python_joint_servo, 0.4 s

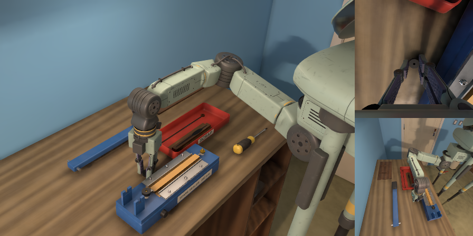R joints -1 99 -84 108 100 -93 -14, 496 390 21, 0 0 -100, -84 -55 0, 22. Torso joints 604. Base. Camera -232 771 793, 68 -46 -57, -53 -84 4
arm.servo_j([-0.012, 1.727, -1.464, 1.877, 1.754, -1.625, -0.250])
arm.gripper.move(0.022)
torso.move(0.604)
base.move(0.000, 0.000, 0.000)

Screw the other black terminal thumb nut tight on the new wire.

arm.servo_j([-0.022, 1.780, -1.369, 1.830, 1.829, -1.708, -0.262])
arm.gripper.move(0.000)
